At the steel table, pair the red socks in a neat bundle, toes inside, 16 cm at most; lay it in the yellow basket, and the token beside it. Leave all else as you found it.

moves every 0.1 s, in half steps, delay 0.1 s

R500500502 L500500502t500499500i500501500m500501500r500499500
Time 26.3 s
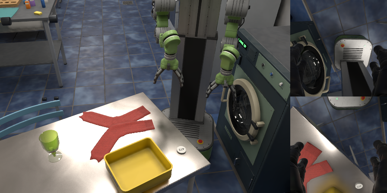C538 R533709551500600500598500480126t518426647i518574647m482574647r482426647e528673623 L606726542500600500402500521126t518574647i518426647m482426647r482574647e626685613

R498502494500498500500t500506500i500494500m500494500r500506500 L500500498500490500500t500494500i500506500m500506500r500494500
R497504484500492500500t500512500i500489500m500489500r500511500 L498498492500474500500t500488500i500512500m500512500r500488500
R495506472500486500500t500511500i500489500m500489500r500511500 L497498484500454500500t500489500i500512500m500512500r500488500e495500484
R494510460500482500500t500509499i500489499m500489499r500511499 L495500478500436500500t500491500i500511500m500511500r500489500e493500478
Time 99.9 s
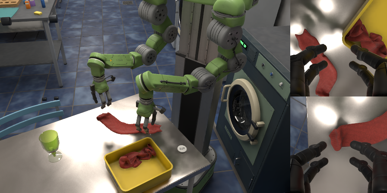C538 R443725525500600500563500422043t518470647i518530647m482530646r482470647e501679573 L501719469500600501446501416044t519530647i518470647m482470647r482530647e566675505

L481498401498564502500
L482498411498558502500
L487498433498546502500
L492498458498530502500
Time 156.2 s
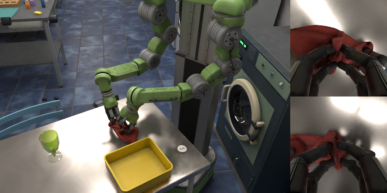C538 R459747515518596480454527585001t518486646i518503646m482507646r482489647e507688577 L474741497472594519419466549002t520507646i518489646m482492648r482505647e564687509

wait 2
L500498500i500541472m500542468r500461470
L500494502t498479488i500532482m500533479r500470481
L502492502t499497497i500511495m500509493r500494495
L502492500t499502500i500502500m500500498r500503500
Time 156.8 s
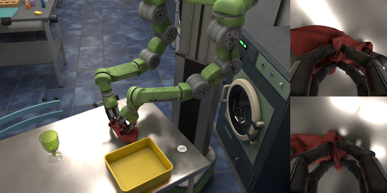C538 R459747515518596480454527585001t518486646i518503646m482507646r482489647e507688577 L474741497472594519419466549002t520507646i518489646m482491648r482506647e564686509

L502492500t499508500i500495500m500493498r500511500
L502490500t499504500i500497500m500496499r500508501
L506480498t499509500i500492500m500491500r500510500
L514468493t500503500i500497500m500496501r500503500
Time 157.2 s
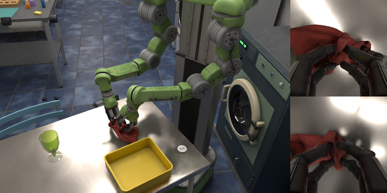C538 R459747515518596480454527585001t518486646i518503646m482507646r482489647e507688577 L474739497472594519420466549012t518514647i518486646m482487646r482514647e565686509

R504496500502500502500 L535460480498500498500t500506500i500493500m500493501r500507500
R506492496506498506500 L556456467492502492500t500509500i500490500m500489500r500510500
R510480490513494515500 L570464453483508477500t500514500i500485500m500485500r500515500
R513470485521490523500 L575476441476512467500t500512500i500487500m500487500r500513500
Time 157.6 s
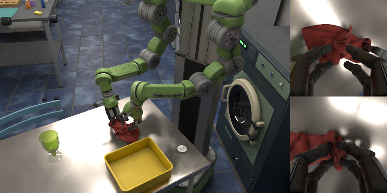C538 R460746515515597484452522585001t518486646i518503646m482507646r482489647e507687577 L483730491477596515419472551030t518524647i518477647m482478647r482522647e568682509

R513466481525488525500 L575484433476514467500i500492500
R515466481523486523500e495492488 L575490429479516471500t500501500i500499500m500498500r500502500e506462496
R517466481515486519500 L575494427487516481500t500504500i500495500m500495500r500505500
R517468481509486512500 L574496423494516494500t500506500i500493500m500493500r500507500
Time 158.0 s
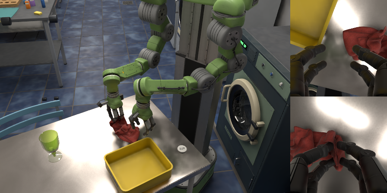C538 R462738511498600500442499581001t518486646i518503646m482508646r482489646e506685574 L500727476498600501422498562048t518533647i518468647m482468647r482532647e570675508

R519468483508486508500 L572498419498516498500e522504493
R519468479506486506500e498492492 L570496419498516498500r500504500e515504489
R521472477506484506500e498500490 L566498419498518498500e509502484
R525476475508480508500 L564498417500518498500e505502480
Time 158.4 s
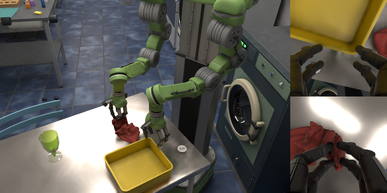C538 R466732507491599505434490575001t518486646i518504646m482508646r482489646e506683571 L515727458499600500430499571061t518538647i518461647m482462647r482539647e574676506

R532486467509474512500 L566500417500522500500
R542496462513468517500 L566500421498526500500
R552506460519464519500 L557502433498526498500
R558512461521466521500 L544502448498522498500
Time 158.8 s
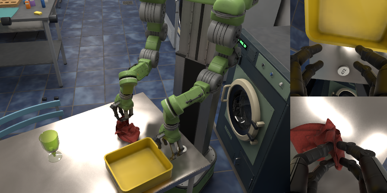C538 R473729499478597511422476557001t518486646i518504646m482508646r482489646e507681565 L529727440499600501443499582061t518538647i518461647m482461647r482539647e575674501

R550522466515480519500 L525502471498514500500
R539532478507494514500
R531534487504498510500
R524530491502500506500t500527485i500463471m500460471r500540473
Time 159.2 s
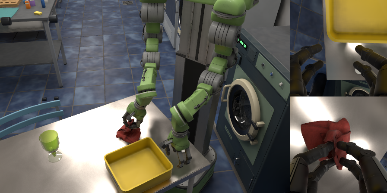C538 R483735493464592518420460544001t519486645i518504646m482508646r482489646e510682558 L534728435500600500451499587061t518538647i518461647m482461647r482539647e575674499

R514518495502500502500t500520490i500473481m500470481r500530482
Rt500509497i500493494m500489494r500512494 L500498502
R500496502t500495501i500514500m500510500r500493500
R500492502t500498502i500511501m500507500r500495501
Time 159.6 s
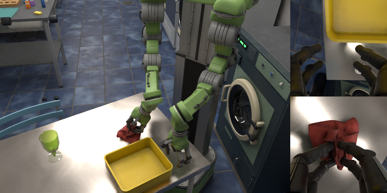C538 R485738492462591519420458543003t519487645i518506646m482509647r482489646e510682557 L534727435500600500451500587061t518538647i518461647m482461647r482539647e575674500

R500490502t500491502i500516501m500513500r500489501
R500490502t500497501i500507501m500506500r500495501
R504484500t500493500i500508500m500508500r500492500 L498498502
R506474498498502500500t500499499i500501500m500501500r500498500 L496498502
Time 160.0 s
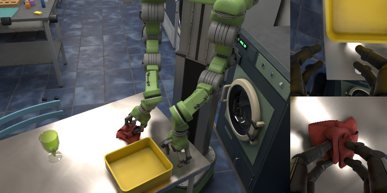C538 R485736491462591519420458543023t519481647i518520647m482520646r482481647e510681557 L534727435500600500451500587061t518538647i518461647m482461647r482539647e575674499

R507464488494508494500t500494499i500506500m500506500r500494500 L492498504
R503460476489518485500t500490500i500510500m500510500r500490500 L490498508
R491468470481532477500t500485500i500515500m500515500r500485500 L493498512
R479482467475544471500t500483500i500518500m500518500r500482500 L501498516
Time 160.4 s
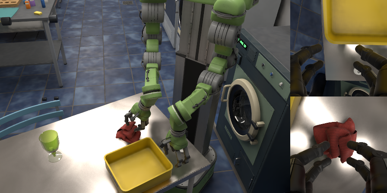C538 R486729487471594516422467554040t519472647i518528647m482527647r482473647e509678553 L532727436500600500451500587061t518538647i518461647m482461647r482539647e575674500

R475490469473552469500t500482500i500518500m500519500r500481500 L503496520
R477492475473554473500t500482500i500519500m500519500r500481500 L503496524
R481494485479558481500t500482500i500519500m500519500r500481500 L507498530
R486496495486562489500t500485500i500519500m500518500r500481500 L510498535e515510523
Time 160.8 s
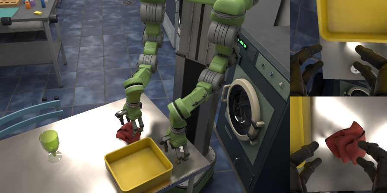C538 R482727480496600504446495584084t519450647i518549647m482550647r482451647e503682551 L533727440500600500451500587061t518538647i518461647m482461647r482539647e577674504

R492498508494564496500t500483500i500519499m500518500r500481499e496498510 L516498543e519518531
R493500518498566498500t500487500i500514499m500514499r500486499e499494516 L522500551e526514539
R497498526498566500500e503506520 L527500557e532502546
R500502534500566500500t500496500 L533502562e536504550
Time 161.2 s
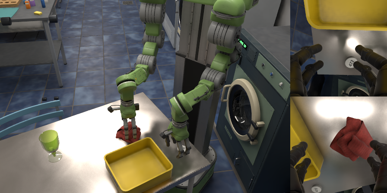C538 R480727482501600500493500600125t519430647i518571647m482570647r482429647e503683555 L536727450500600500451500587061t518539647i518461647m482461647r482539647e583677513

R502500538500566500500m500501500e503508512 L535500562e538510550
R502500542500562500500 L533502562
R502500536500548500500 L528502549
R505502526502532500500 L519502533
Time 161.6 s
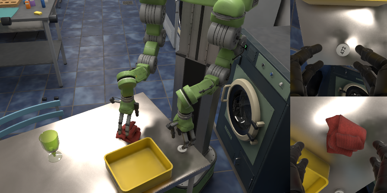C538 R480727490500600499540501592126t519427647i518572646m482572646r482428646e504686561 L544727463499600499451500587061t518539647i518461647m482461647r482539647e592678524

R501502514502516500500 L509502516
hold
hold
hold
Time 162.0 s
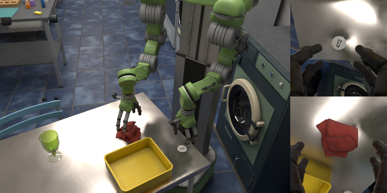C538 R481727493500600500549500587126t519427647i518572646m482572646r482428646e505686562 L545727466500600500451500587061t518539647i518461647m482461647r482539647e593678525

R504498502500484502500t499503500i500497500m500497500r500503500 L496496504502480502500
R506498502502470504500t499508500i500491500m500491500r500509500 L490492508504460504500
R506500504502460504500t500511500i500488500m500488500r500512500 L484490507506446504500
R504502504504452504500t500510500i500488500m500488500r500512500 L482492507506438506500
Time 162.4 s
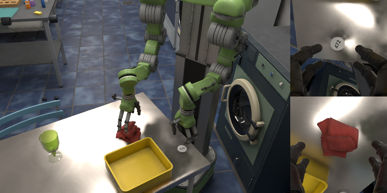C538 R481727493499600501536500593117t518433647i518566647m482566647r482434647e505685563 L543727467498600502434497575061t518539647i518461647m482461647r482539647e592679524

R504504502504450504500t500508500i500488500m500489500r500512500 L482492509508434506500
R506504502504450502500t500506500i500488500m500488500r500512500 L479492511508434504500
R506504502506450502500t500505499i500488500m500488500r500512500 L480492509508436504500
R506506502506452504500t500506499i500488500m500488500r500512500 L480494509508436504500
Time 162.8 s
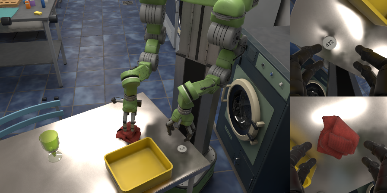C538 R482728493496600503498497600092t518444647i518551647m482552647r482449647e506683563 L539725468492600505407491534061t518539647i518461647m482461647r482539647e591683522

R506504502504458504500t500507500i500488500m500488500r500512500 L482496509508440502500
R506504502504462502500t500509500i500488500m500488500r500512500 L484498509508448500500
R504504500504464502500t500509500i500488500m500488500r500512500 L486500509508454500500
R504506500506468502500t500510500i500495500m500495500r500505500 L486498507508456502500
